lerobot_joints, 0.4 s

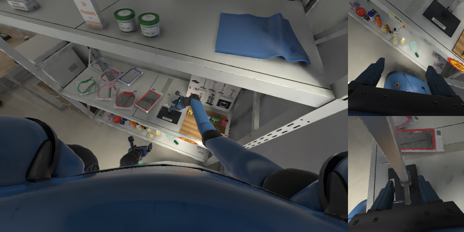R joints -15 29 52 43 -62 106, 620 75 921, 19 68 -71, 97 -26 1, 55. L joints 4 -49 135 0 -54 -171, 263 229 948, 53 4 -85, 20 -98 8, 94. Torso joints 801. Base. Camera 95 8 1708, 48 5 -88, 11 -99 0
{"right_j1.pos": -15.5, "right_j2.pos": 29.2, "right_j3.pos": 51.7, "right_j4.pos": 43.4, "right_j5.pos": -62.0, "right_j6.pos": 105.5, "right_grip.pos": 58, "left_j1.pos": 3.7, "left_j2.pos": -48.8, "left_j3.pos": 134.6, "left_j4.pos": -0.2, "left_j5.pos": -54.1, "left_j6.pos": -171.0, "left_grip.pos": 100, "t1.pos": 800.8, "forward.pos": 0.0, "left.pos": 0.0, "turn_left.pos": 0.0}

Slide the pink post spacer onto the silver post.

{"right_j1.pos": -8.9, "right_j2.pos": 18.0, "right_j3.pos": 72.4, "right_j4.pos": 32.9, "right_j5.pos": -67.6, "right_j6.pos": 88.6, "right_grip.pos": 59, "left_j1.pos": 3.8, "left_j2.pos": -48.8, "left_j3.pos": 134.6, "left_j4.pos": -0.2, "left_j5.pos": -54.0, "left_j6.pos": -171.1, "left_grip.pos": 100, "t1.pos": 800.9, "forward.pos": -0.2, "left.pos": 0.0, "turn_left.pos": 0.0}
